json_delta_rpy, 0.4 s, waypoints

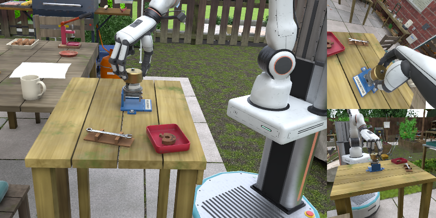R 602 -176 126, 3 0 -100, 100 4 3, 57, tips 21 26 176, 34 104 178, 9 105 178, -14 60 80, -31 59 72. Base. Camera 1139 784 477, -53 -75 -40, -83 55 6

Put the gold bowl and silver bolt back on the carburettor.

{"arm": {"position": {"x": -0.3, "y": 0.1, "z": -2.5}, "rotation": {"roll": -0.2, "pitch": 0.2, "yaw": -0.1}, "grip": 0.32, "thumb": {"thumb_x": 1.2, "thumb_y": 21.0, "thumb_z": -4.0}, "index": {"index_x": -1.5, "index_y": -10.2, "index_z": -1.8}, "middle": {"middle_x": -0.2, "middle_y": -10.5, "middle_z": -2.8}, "ring": {"ring_x": -0.2, "ring_y": 0.3, "ring_z": -0.2}, "little": {"little_x": 0.6, "little_y": 0.0, "little_z": -0.2}}, "base": {"forward": -0.1, "left": -0.1, "turn_left": 0.0}}
